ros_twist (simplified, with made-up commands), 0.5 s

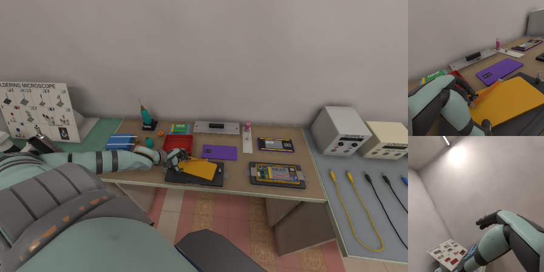R 295 -392 160, 100 5 8, 2 -93 36, 81, tips 13 -10 103, 18 89 104, 3 90 105. L 332 365 41, 18 -50 -85, -93 -37 2, 35, tips 12 -6 94, 13 -69 95, 5 -37 63. Base. Head 37 45. Camera 97 50 659, 50 42 -76, 60 -80 -5

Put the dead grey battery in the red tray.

right_twist: {linear: {x: 0.000, y: 0.000, z: 0.000}, angular: {x: 0.00, y: 0.00, z: 0.00}}
right_gripper: {position: 0.081}
right_thumb: {thumb_x: 0.000, thumb_y: 0.000, thumb_z: 0.000}
right_index: {index_x: 0.000, index_y: 0.000, index_z: 0.000}
right_middle: {middle_x: 0.000, middle_y: 0.000, middle_z: 0.000}
left_twist: {linear: {x: 0.084, y: -0.143, z: 0.094}, angular: {x: 0.01, y: 0.00, z: 0.07}}
left_gripper: {position: 0.036}
left_thumb: {thumb_x: 0.000, thumb_y: 0.000, thumb_z: 0.000}
left_index: {index_x: 0.000, index_y: -0.006, index_z: 0.001}
left_middle: {middle_x: 0.000, middle_y: 0.000, middle_z: -0.002}
cmd_vel: {linear: {x: 0.000, y: 0.000}, angular: {z: 0.000}}
head: {pan: 0.00, tilt: 0.00}
